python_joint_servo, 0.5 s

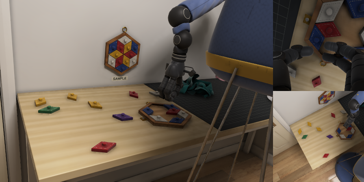R joints 84 46 -120 133 -66 -28 78, 465 -220 855, 4 0 -100, -8 100 0, 21, tips 0 -23 158, 15 22 160, -15 20 160. Torso joints 833. Base. Camera -49 601 1216, 62 -71 -34, -72 -69 12
arm.servo_j([1.474, 0.797, -2.099, 2.315, -1.147, -0.484, 1.363])
arm.gripper.move(0.021)
arm.move_thumb(0.000, -0.023, 0.158)
arm.move_index(0.015, 0.022, 0.160)
arm.move_middle(-0.015, 0.020, 0.160)
torso.move(0.833)
base.move(0.000, 0.000, 0.000)

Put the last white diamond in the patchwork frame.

arm.servo_j([1.530, 0.885, -2.074, 2.127, -1.108, -0.316, 0.766])
arm.gripper.move(0.020)
arm.move_thumb(0.000, -0.022, 0.159)
arm.move_index(0.015, 0.020, 0.160)
